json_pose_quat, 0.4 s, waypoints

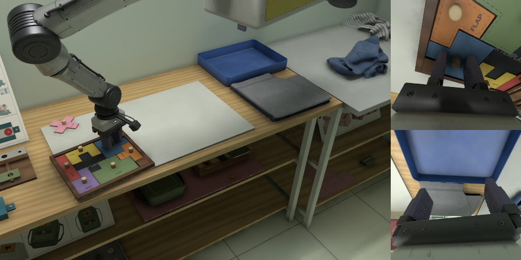R 351 -400 211, 0 0 -100, 0 -100 0, 94. L 306 325 37, 0 0 -100, -12 99 0, 33. Base. Camera -581 831 826, 57 -56 -60, -70 -71 1
{"right": {"position": [0.351, -0.400, 0.211], "rotation": [0.001, 1.000, 0.000, 0.000], "gripper": 0.094}, "left": {"position": [0.306, 0.325, 0.037], "rotation": [0.000, 0.061, -0.998, 0.001], "gripper": 0.033}, "base": [0.000, 0.000, 0.000]}

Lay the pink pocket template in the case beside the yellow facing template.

{"right": {"position": [0.351, -0.400, 0.212]}, "left": {"position": [0.318, 0.327, 0.062], "rotation": [-0.003, 0.068, -0.998, -0.001], "gripper": 0.036}, "base": [0.000, 0.000, -0.001]}
